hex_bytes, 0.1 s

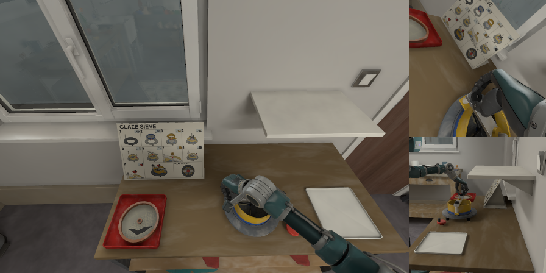R 98 674 334, 0 100 0, -50 0 87, 20, tips 8 28 123, 24 60 124, 7 66 126, -10 42 56, -22 41 52. Base. Camera 819, 0 71 71, 100 0 0

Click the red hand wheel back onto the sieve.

7F5802805800800800F1F800800800800800800800800800800800800800800800800800800
